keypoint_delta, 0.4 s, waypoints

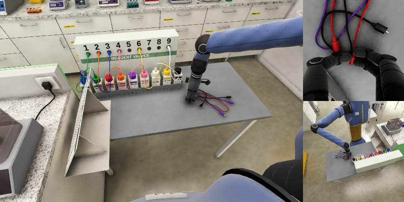R 245 702 617, 1 100 0, -28 0 -96, 4, tips 0 -17 158, 15 9 160, -15 11 160. Base. Camera 1506, 0 77 64, 100 0 0

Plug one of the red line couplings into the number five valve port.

R500498500498499496501499505t500512493i500491495m500490494 B500500500
